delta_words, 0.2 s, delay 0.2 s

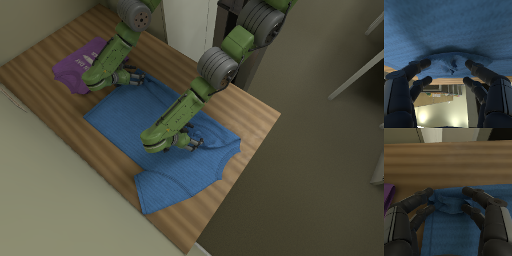R -273 806 673, 49 60 63, 79 0 -62, 50, tips 18 -33 146, 18 33 147, -18 33 146, -18 -34 146. L 17 802 326, 55 75 36, -56 0 83, 60, tips 18 38 147, 18 -38 147, -18 -38 146, -18 38 147. Base. Camera 1576, 1 91 41, 100 -1 0

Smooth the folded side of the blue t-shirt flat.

R right 1 up 1 away 1 tipnear 2 tipleft 1 close 12t500508500i500492500m500492500r500508500 L right 3 up 2 away 2 tipnear 1 tipleft 2 close 8t500495500i500505500m500505500r500495500
